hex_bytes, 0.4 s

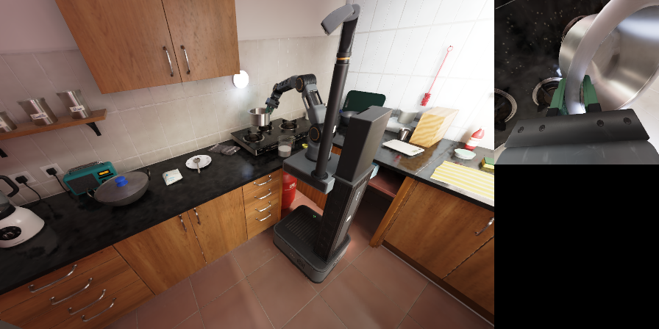R 146 448 1427, -43 89 -17, -83 -46 -31, 22. Base. Camera 1583, -4 55 83, 100 7 0

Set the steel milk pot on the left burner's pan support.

7FC7E57FA80C7EC813FF289080283E
